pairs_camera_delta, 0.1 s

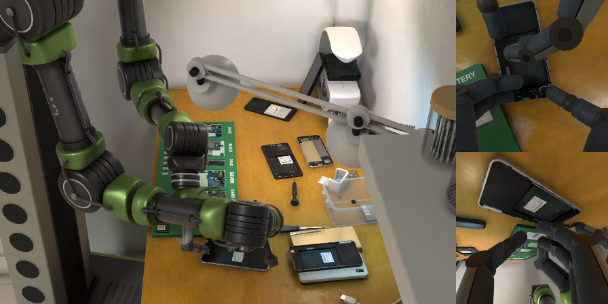R 26 178 1465, -31 32 89, -87 29 -40, 12, tips 0 -15 146, 12 14 147, -12 14 147. L -34 198 1481, 38 83 40, -46 55 -70, 32, tips 0 25 129, 12 -18 128, -12 -29 131. Base. Camera 1054, 0 -81 -58

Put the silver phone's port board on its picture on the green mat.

R: position x=+0 y=+0 z=+0 grip=-1 thumb thumb_x=+0 thumb_y=+0 thumb_z=+0 index index_x=+0 index_y=+0 index_z=+0 middle middle_x=+0 middle_y=+0 middle_z=+0 | L: position x=+0 y=+0 z=+0 grip=-15 thumb thumb_x=+0 thumb_y=-7 thumb_z=-3 index index_x=+0 index_y=+0 index_z=+0 middle middle_x=+0 middle_y=+11 middle_z=-4 | base forward=-2 left=-1 turn_left=+0.0
